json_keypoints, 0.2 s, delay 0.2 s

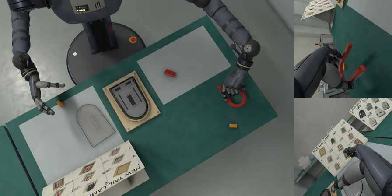R 410 -221 187, 54 83 -14, 84 -54 2, 96, tips 15 -12 123, 21 106 124, 4 106 125, -13 107 122, -28 104 102. L 553 520 70, 59 16 -79, -27 96 -1, 54, tips 15 2 125, 15 -92 126, 6 -44 67, -10 -40 60, -21 -40 54. Base. Camera 827 46 1426, -25 7 -97, 26 97 0
{"right": {"points": [345.2, -320.5, 203.7, 361.0, -189.4, 185.9, 458.5, -252.1, 188.1], "thumb": [14.9, -12.0, 123.1], "index": [21.1, 105.6, 124.2], "middle": [3.9, 106.3, 125.3], "ring": [-12.5, 106.7, 121.6], "little": [-28.1, 104.4, 102.2]}, "left": {"points": [482.4, 501.2, 165.1, 542.8, 556.0, 69.5, 563.0, 484.4, 70.2], "thumb": [15.2, 1.7, 124.6], "index": [15.0, -91.7, 125.6], "middle": [6.2, -43.7, 67.1], "ring": [-9.8, -40.2, 59.6], "little": [-21.3, -40.0, 53.9]}, "base": [0.0, 0.0, 0.000]}

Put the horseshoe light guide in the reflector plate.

{"right": {"points": [345.2, -320.6, 203.7, 360.9, -189.5, 185.9, 458.5, -252.2, 188.1]}, "left": {"points": [462.5, 410.7, 184.5, 526.8, 458.7, 90.5, 543.0, 401.5, 91.1], "thumb": [15.7, -13.6, 125.5], "index": [15.8, -76.4, 126.3], "middle": [6.2, -43.7, 63.5], "ring": [-9.8, -41.2, 57.5], "little": [-21.4, -41.3, 51.4]}}
